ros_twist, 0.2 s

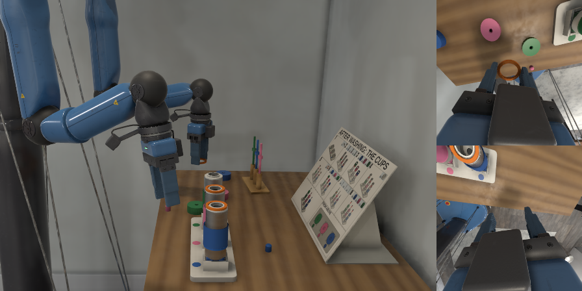R 445 -329 233, 19 -6 -98, 55 -82 16, 64. L 401 196 154, -1 1 -100, -21 -98 -1, 50. Base. Camera 690 -1169 586, -16 95 -27, 98 17 3

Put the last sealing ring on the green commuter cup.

right_twist: {linear: {x: 0.000, y: 0.000, z: 0.000}, angular: {x: 0.00, y: 0.00, z: 0.00}}
right_gripper: {position: 0.064}
left_twist: {linear: {x: 0.089, y: -0.201, z: 0.085}, angular: {x: 0.00, y: 0.00, z: 0.00}}
left_gripper: {position: 0.039}
cmd_vel: {linear: {x: 0.000, y: 0.000}, angular: {z: 0.00}}
